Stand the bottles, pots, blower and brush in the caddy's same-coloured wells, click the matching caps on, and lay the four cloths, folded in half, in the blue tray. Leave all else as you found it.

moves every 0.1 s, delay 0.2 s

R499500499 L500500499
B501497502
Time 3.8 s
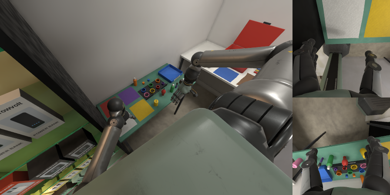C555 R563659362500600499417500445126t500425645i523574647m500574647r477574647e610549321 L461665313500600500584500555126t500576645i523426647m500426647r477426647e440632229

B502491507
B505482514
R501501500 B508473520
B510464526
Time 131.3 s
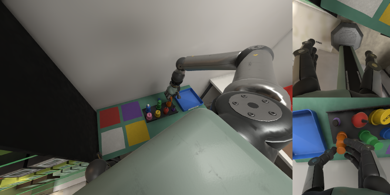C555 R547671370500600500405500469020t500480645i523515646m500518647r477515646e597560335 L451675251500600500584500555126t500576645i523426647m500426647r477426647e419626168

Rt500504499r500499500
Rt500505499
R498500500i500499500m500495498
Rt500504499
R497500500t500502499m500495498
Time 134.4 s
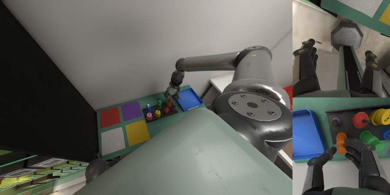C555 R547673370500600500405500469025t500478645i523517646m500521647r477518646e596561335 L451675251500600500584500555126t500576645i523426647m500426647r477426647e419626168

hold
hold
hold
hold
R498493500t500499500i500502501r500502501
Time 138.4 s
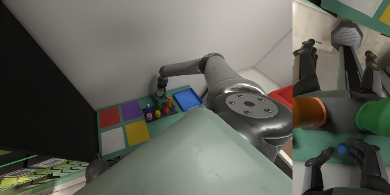C555 R528695384500600500412500453037t500471645i523527647m500526647r477526646e569575347 L451675250500600500584500555126t500576645i523426647m500426647r477426647e419626168

Rt500503499i500497499m500497499r500499500
Rt500506499i500494499m500494499r500495500
Rt500506500i500494500r500492501
Rm500495500r500496500
Rt500504500i500496500m500496500r500495500
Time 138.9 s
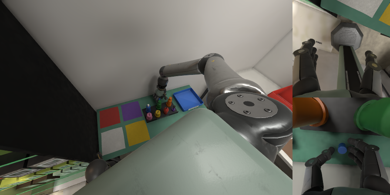C555 R528696384500600500412500453031t500474645i523524646m500523646r477524646e569575346 L451675250500600500584500555126t500576645i523426647m500426647r477426647e419626168

Rt500505500i500495500m500496500r500496500
Rt500503499i500498499m500499500r500498499
Rt500508498i500496499m500497499r500496499
Rt500513495i500494498m500494498r500493498
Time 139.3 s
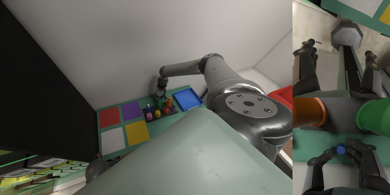C555 R528696384500600500412500453022t500479645i523519647m500519646r477519647e569575346 L451675250500600500584500555126t500576645i523426647m500426647r477426647e419626168

Rt500515494i500493498m500492497r500492498
Rt500512495m500490497r500494498
Rt500510497i500496499m500487496r500496499
Rt500507498m500485496
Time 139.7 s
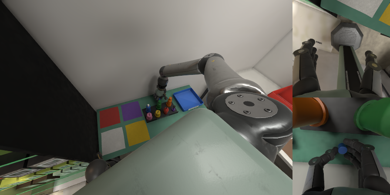C555 R528696384500600500412500453018t500485643i523513645m500521647r477512645e569575347 L451675250500600500584500555126t500576645i523426647m500426647r477426647e419626168

Rt500506498i500499500r500499500
Rt500505498m500489497
R499499500t500503500i500502501m500491498r500502501
R499494500t500502500i500503501m500492498r500503501
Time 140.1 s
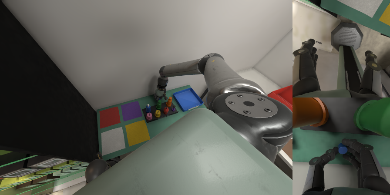C555 R528696384500600500412500453018t500485643i523510644m500521647r477510644e569575347 L451675250500600500584500555126t500576645i523426647m500426647r477426647e419626168

R499488500t500501500
R499480500t500501500i500503501m500493498r500503501
R499473500t500501500m500494498
R498467500t500501500i500502501r500502501
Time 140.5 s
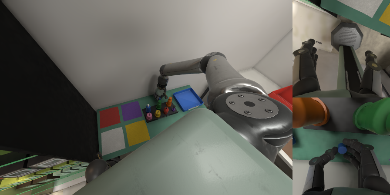C555 R528692383500600500412500453020t500483644i523513645m500520647r477512645e570573346 L451675250500600500584500555126t500576645i523426647m500426647r477426647e419626168

R499464500t500501500i500502501m500495499r500502501
R499462500
R498463500t500500499m500497499
R495465497i500501500r500501500
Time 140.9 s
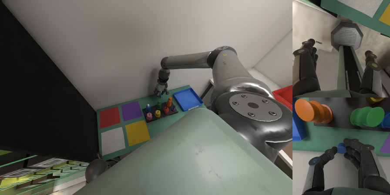C555 R528677384500600500412500453020t500481645i523515646m500519647r477514646e576567346 L451675250500600500584500555126t500576645i523426647m500426647r477426647e419626168

R490469491m500497499
R481480480499502499500t500502499m500496499e502491500
R473492471499503500500t500505499i500498500m500495499r500499500e495496503
R468499466499503500500t500509497i500497499m500493498r500497499
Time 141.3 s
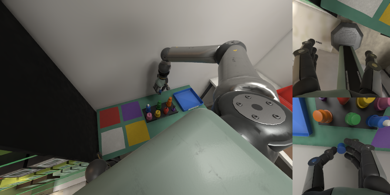C555 R525662381500600500411500454021t500480645i523516646m500519647r477515646e580561345 L451675250500600500584500555126t500576645i523426647m500426647r477426647e419626168

R467501465499503500500t500511497i500496499m500492498r500496499
R470501467499503500500t500508498
R472501469500502500500t500506498m500493498
R476501474500502500500t500502499i500501500m500493498r500501500
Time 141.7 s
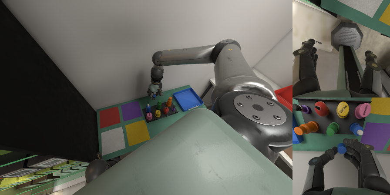C555 R512661366500600500409499458019t500483644i523513646m500519647r477512646e576561347 L451675251500600500584500555126t500576645i523426647m500426647r477426647e419626168

R480502479499502500500t500501499m500494498
R486507487t500501500i500503501m500495498r500502501
R493512494t500501500r500502501
R497514498
